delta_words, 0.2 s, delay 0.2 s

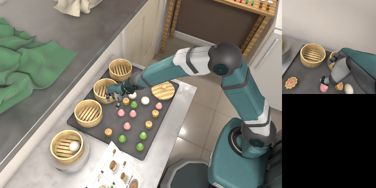R -79 888 583, -14 96 -24, -69 8 72, 31, tips 15 15 125, 15 78 126, 6 44 74. Base. Camera 1016, 5 81 59, 100 -7 0

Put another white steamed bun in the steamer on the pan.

R right 59 down 31 away 78 tipaway 3 cw 7 tipleft 2 open 1t500500500i500499500m500500500 B500500500
